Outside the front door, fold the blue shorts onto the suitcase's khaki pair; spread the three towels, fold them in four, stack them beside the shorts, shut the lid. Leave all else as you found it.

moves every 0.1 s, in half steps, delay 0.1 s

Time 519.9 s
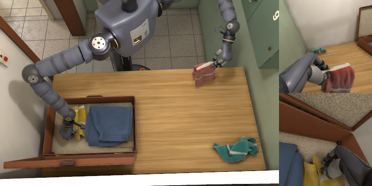C570 R393843304505599509449510415008t514529625i521551626m504552627r487553622l472549609e377724354 L609784398457587477477514596003t514467624i522450626m502447628r487456620l472451609e605731508

Rt506543480i498478489m501489493
Rt507547474i497475486m501486492
Ri496475487
Ri497474486
Ri497473486m501485492
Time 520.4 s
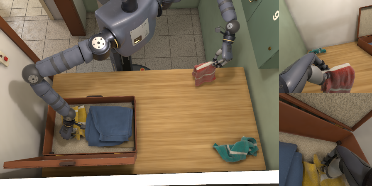C570 R393843304505599509449510415003t515534624i521551626m505552626r487548622l472549609e377724354 L609784398457587477477514596003t514467624i522450626m502447628r487456620l472451609e605731508

Rt506545474
Rm501484492
Rt507546474i497473485
hold
hold
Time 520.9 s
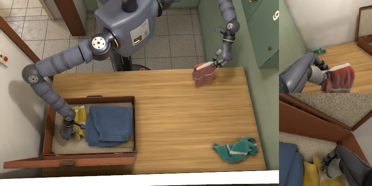C570 R393843304505599509449510415002t515534624i521550626m505551626r487548622l472549609e377724354 L609784399457587477477514596003t514467624i522450626m502447628r487456620l472451609e605731508

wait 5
R500494500
R500484500497500501500e498488506
R500472500495502504500e497478508
R501462503492504504500
R501458503492504504500
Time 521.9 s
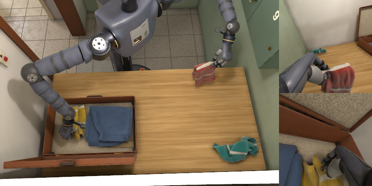C570 R393839304504600507448508415002t515534624i521550626m505551626r487548622l472549609e376722355 L608784398457588477477514596003t514467624i522450626m502447628r487456620l472451609e605731508

R502458501492502504500i496472485
R502460501492502504500
R499460502492504504500m500484491
R499456502492504504500t507546474
R500452500492502504500m500483491
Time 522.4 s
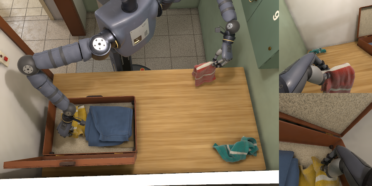C570 R393828304500600499446499416002t515534624i522550626m505552626r487547622l472549609e374717363 L609784398457588477477514596003t514467624i522450626m502447628r487456620l472451609e605731508

R500446500489502505500
R498442499489502505500
R497438498489502505500t507547473
R497438498488502504500
R498438499487502505500
